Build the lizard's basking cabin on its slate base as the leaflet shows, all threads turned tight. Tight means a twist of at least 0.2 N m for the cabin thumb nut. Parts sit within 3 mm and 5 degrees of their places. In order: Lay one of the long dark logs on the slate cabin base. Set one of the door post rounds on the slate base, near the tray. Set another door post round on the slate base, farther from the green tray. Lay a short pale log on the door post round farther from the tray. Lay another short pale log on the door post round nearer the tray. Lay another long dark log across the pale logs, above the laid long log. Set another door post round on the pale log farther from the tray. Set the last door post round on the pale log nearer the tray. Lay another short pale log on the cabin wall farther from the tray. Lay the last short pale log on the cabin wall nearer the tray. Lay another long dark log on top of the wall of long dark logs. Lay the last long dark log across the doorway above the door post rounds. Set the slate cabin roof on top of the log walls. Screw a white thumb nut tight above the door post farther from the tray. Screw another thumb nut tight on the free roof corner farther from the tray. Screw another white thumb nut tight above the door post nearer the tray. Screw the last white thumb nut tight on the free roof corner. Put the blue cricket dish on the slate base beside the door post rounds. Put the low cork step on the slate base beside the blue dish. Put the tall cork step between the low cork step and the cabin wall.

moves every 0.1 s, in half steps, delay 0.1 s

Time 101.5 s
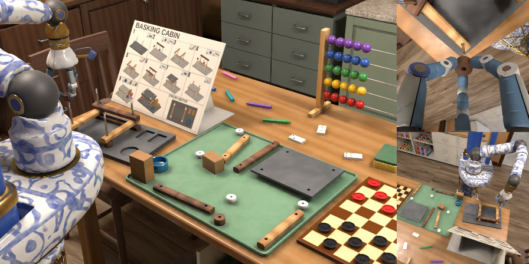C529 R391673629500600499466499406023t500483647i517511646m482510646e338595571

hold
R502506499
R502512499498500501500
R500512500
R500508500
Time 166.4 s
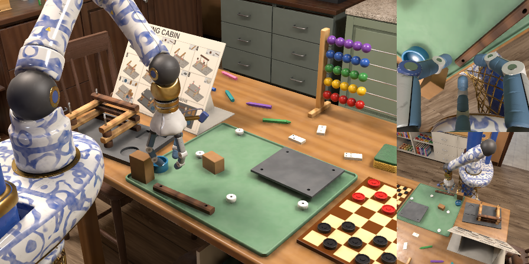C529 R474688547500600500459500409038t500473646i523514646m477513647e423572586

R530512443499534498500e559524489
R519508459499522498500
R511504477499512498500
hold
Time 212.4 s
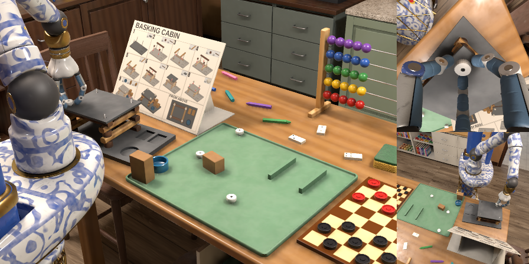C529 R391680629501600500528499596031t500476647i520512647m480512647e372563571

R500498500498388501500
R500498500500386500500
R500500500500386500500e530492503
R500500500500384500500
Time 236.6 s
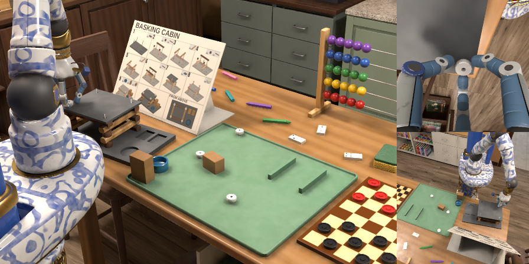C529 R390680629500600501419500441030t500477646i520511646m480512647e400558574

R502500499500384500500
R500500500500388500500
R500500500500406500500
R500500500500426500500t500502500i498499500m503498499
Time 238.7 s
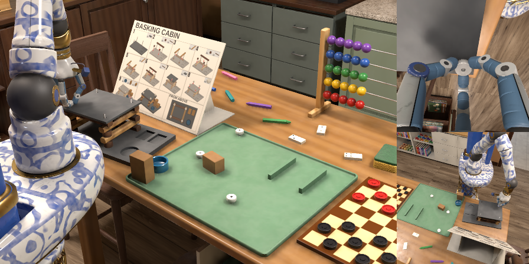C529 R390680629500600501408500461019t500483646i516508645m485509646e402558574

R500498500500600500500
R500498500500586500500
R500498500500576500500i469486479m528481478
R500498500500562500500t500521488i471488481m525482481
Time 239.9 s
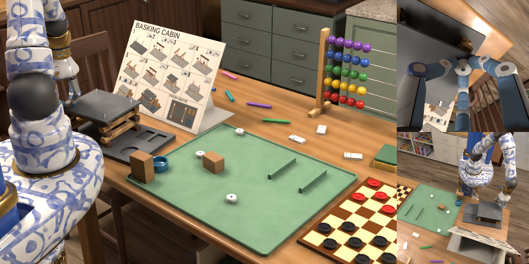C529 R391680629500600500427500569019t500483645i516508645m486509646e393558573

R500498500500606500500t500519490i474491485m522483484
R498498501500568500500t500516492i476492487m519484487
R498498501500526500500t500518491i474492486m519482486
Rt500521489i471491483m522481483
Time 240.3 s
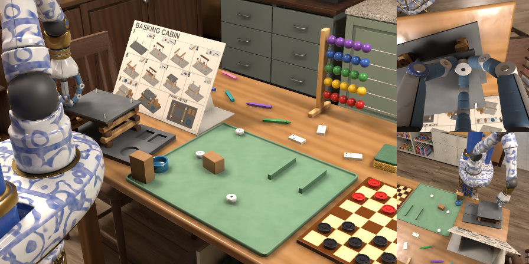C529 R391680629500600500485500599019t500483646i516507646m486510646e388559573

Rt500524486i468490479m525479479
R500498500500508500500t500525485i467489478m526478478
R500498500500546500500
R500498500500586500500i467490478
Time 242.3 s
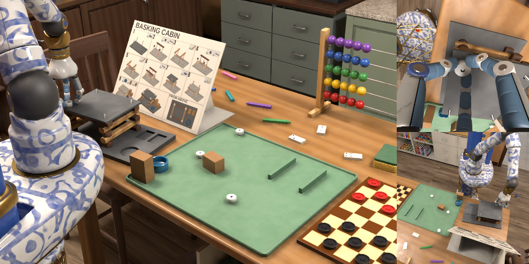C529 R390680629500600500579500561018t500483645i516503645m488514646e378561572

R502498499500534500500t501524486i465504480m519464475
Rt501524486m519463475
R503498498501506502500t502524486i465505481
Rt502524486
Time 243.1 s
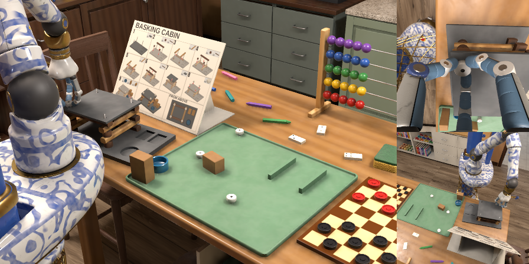C529 R390680629500600500589500545018t500483645i516504645m487514646e377561572

Rt502524486
Rt502524486m520463474
Rt502524486
Rt501520489i470499483m522470478
Rt501508496i488499495m509487494
Rt500499500i500501500m499500500
Rt500499500i500502500
R502498499t500499500i500503500m497500500
Rt500499500i500503500m497500500
Rt500496500i503505500m494501500
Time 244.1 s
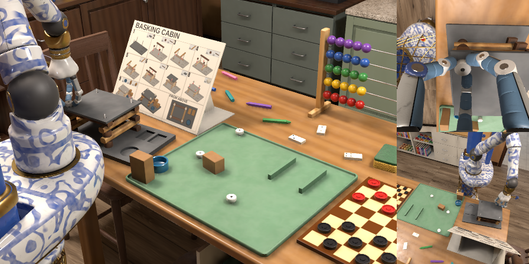C529 R390680629500600500590500544024t500480646i519504646m486515646e377561572

Rt500494500i504507500m494500500
Ri504508500m494499500
Ri502505501m496498501
hold
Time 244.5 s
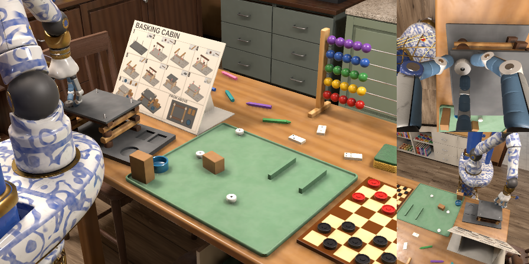C529 R391680629500600500590500544035t500475646i523511646m479515646e377561572

hold
R500482500m500499500
R506466498
R529460489
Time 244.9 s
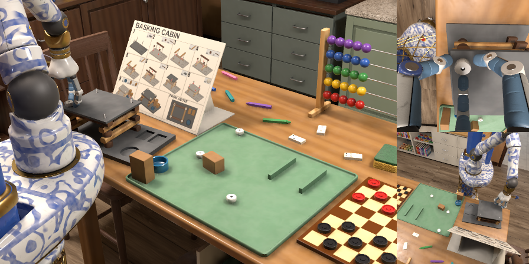C529 R390679629500600500590500544036t500474646i523513646m478514647e377560571

R558464477500498500500
R582478466
R597492460500496500500
R605502460499496498500
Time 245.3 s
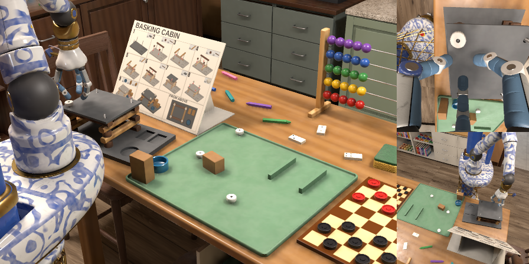C529 R401672625500600501589500545036t500474646i523513646m478513647e383555566

R606506459499496498500
R603508458499496498500e539498506
R603508458500494500500e540502507
R605508457499494498500
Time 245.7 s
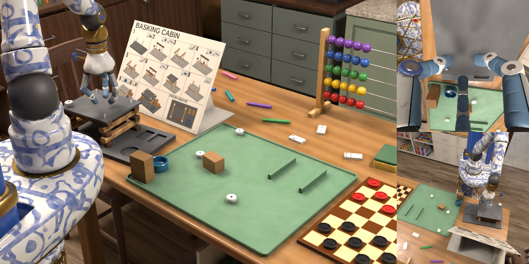C529 R426673615500600501587500548036t500474646i523513646m478513647e395554566

R603508458499494498500
R603508458
R606508459500496500500
R606506459500494500500
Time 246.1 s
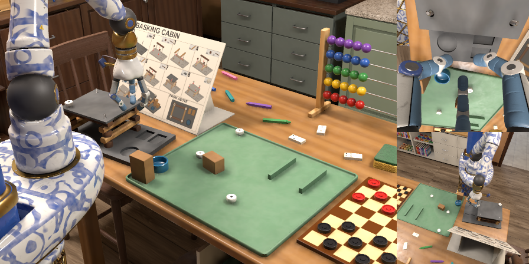C529 R445675608500600500586500552036t500474646i523513646m478513647e404554568

R605508457499494498500
R605510460499494498500
R605512460
R602522459500496497500
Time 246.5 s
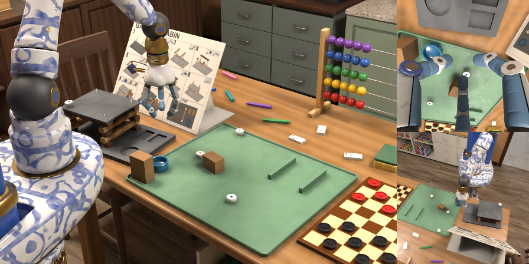C529 R467677599500600500583500555036t500474646i523513646m478513647e417558571

R594534463500496497500
R575550470500496497500
R555560480502496499500
R529556489e540536520
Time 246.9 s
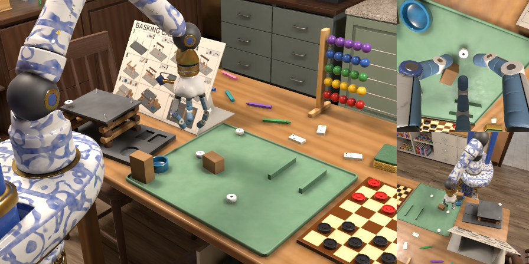C529 R487684591500600500582500558036t500474646i523513646m478513647e431565573

R511544494e521528519
R502524499e510514510
R500508500499500498500e503504500
Re499500498
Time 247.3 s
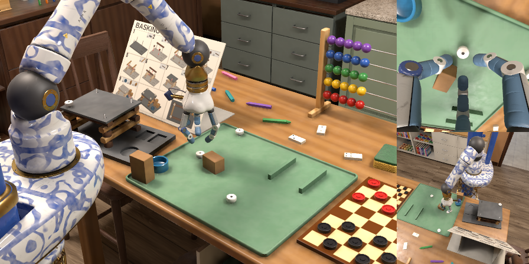C529 R491693590500600500581500558036t500474646i523513646m478513647e437571577

hold
hold
hold
R500520500
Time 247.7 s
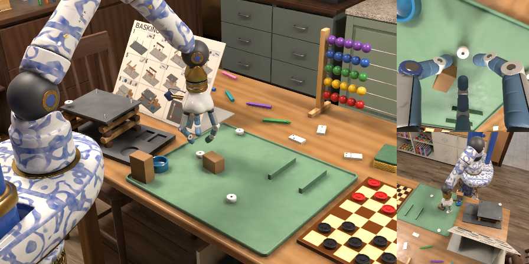C529 R491693590500600500581500559036t500474646i523513646m478513647e437571576

R500542500
R503554500
R500552500
R499540498
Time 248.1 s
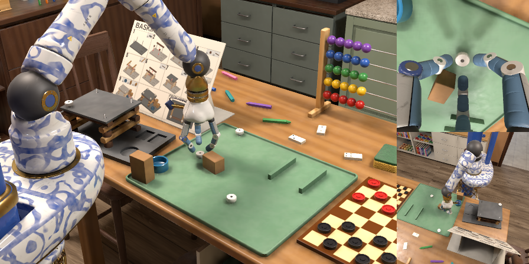C529 R491702590500600499581500558036t500474646i523513646m478513647e441575578

R500528500
R500514500
hold
hold
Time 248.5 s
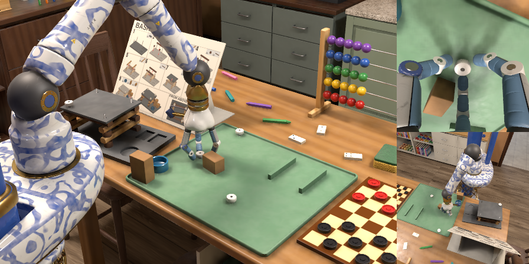C529 R491707590500600500581500558036t500474646i523513646m478513647e444579580

Rt500502501i498499500m503498500
Rt500504501i496498500m505497500
Rt500504500i496498500
Rt500506500i496498500m505497500
Rt500506500i496498500m505497500
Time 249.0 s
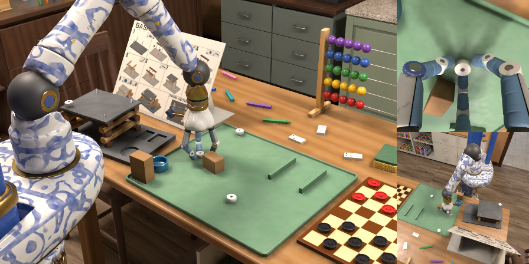C529 R491707590500600500581500559029t500477647i520511647m481511647e444579579

Rt500505500i496498500m505497500
Rt500501500i499500500m502498499
Rt500504497i495497497m506496496
Rt500508496i491495495m510494494
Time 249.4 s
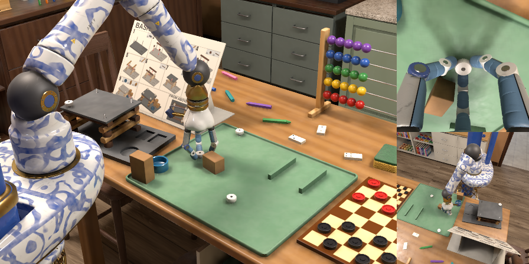C529 R491707590500600500581500559023t500481648i518510647m484510648e444579579

Rt500510495i489493494m512493493
Rt500509496
Rt500506497i493496497m508496496
Rt500506498
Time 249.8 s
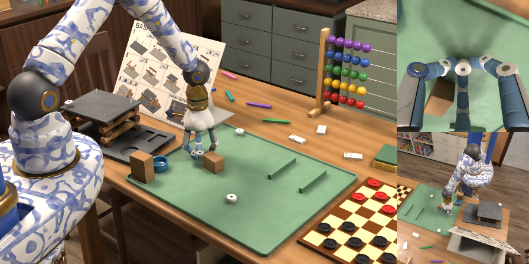C529 R491707590500600500581500559021t500482646i517509646m485509646e444579579

hold
hold
R500484500
R500468500
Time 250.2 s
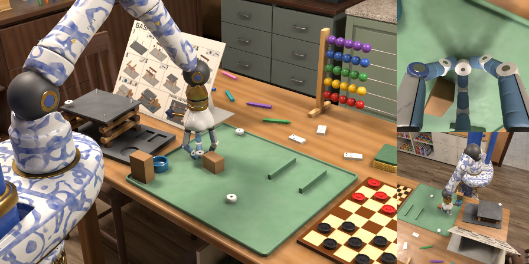C529 R491707590500600500581500559021t500482647i517510646m485509646e444579579

R498448501
R494434505
R478422517500498500500
R461420529t500508497i492495496m510495496
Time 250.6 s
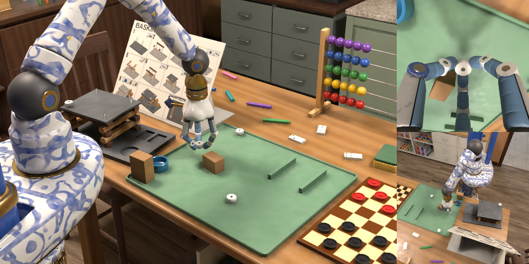C529 R490695591501600500581499559021t500482647i517510646m485509646e436570576

R442430546t500509496i491494495m511494495e428460496
R429444555498498501500i490493495e427468502
R419460562e431476504
R416474565500498500500m511493494e436484505
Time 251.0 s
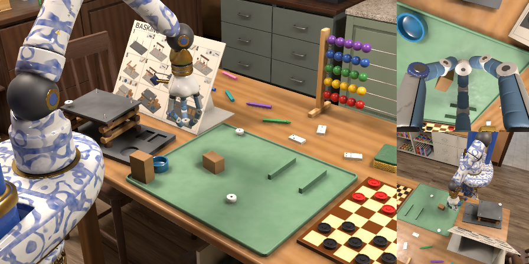C529 R480683599501600500580499560021t500482646i517509646m485509647e425564575

R414480566500498500500t500507497i492495496m509494495
R414480566t500506497i493496497m508495496
R414482566498498501500
R414482569500496500500
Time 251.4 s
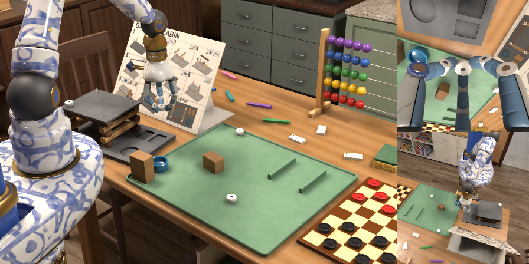C529 R462677612501600500580499561021t500482646i517509646m485509646e412561576

R414482566
R414480566501498502500
R414480566501498502500
R417482566500498500500
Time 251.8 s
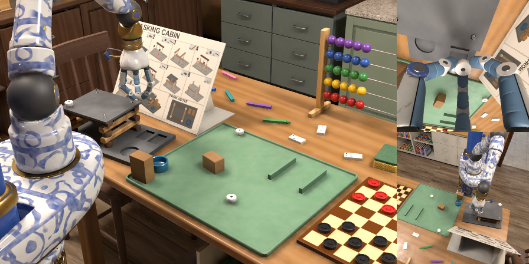C529 R443673626502600500578499562021t500482646i517510646m485509646e402560577

R416482565500498500500e454514515
R414482566
R414486566501498502500
R416492565500496500500
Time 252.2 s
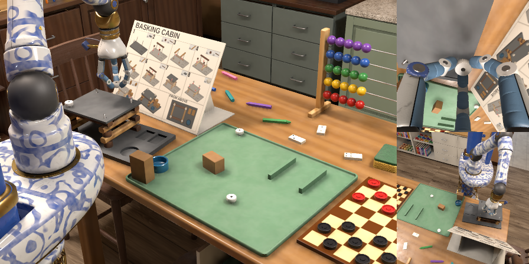C529 R425670640502600500578499563021t500482646i517510646m485509646e392563580

R426504558t500507497i492494496m509495496
R439518548t500506498i494495497m508496497
R466530528t500507497i492495496m509495496
R487534512i493495497m508495496
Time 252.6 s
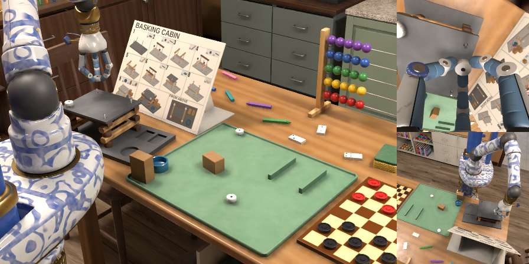C529 R409670652502600499577499564021t500482646i517509646m485509647e386569585

R500522500i493496497m508496496
R502508499
hold
Rt500506498i493495497
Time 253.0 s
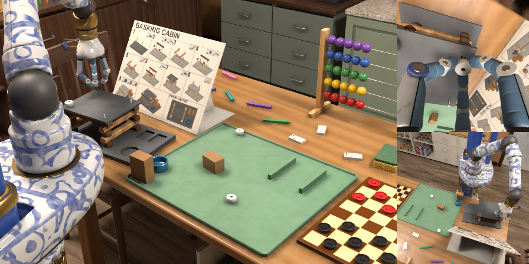C529 R408675654502600500577499564021t500482646i517509646m485509647e385572587

hold
hold
R499504498502500499500
R499508498
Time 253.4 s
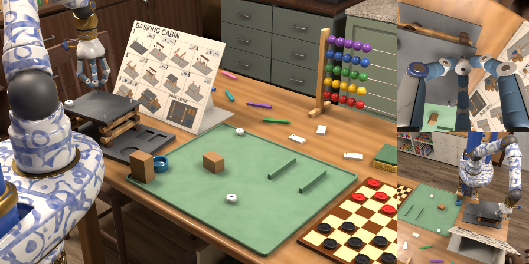C529 R408675654502600500577499564021t500482647i517509646m485509646e385571587

R499508498502500499500
R502506499
R502506499m507495497
R500508500
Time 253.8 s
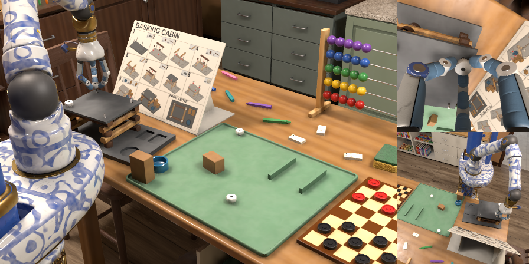C529 R408677653503600501577497564021t500482647i517509646m485509646e385572587

R500510500
R500510500
R500510500
R500508500
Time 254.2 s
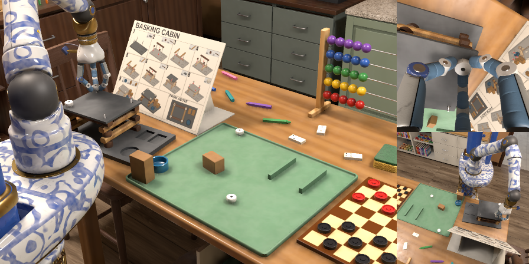C529 R408679653503600501577498564021t500481647i517509646m485509647e385572588

hold
hold
R500502500500526500500t500508496i490494495m510494495
R500502500500554500500t500509496i489494495m511493494
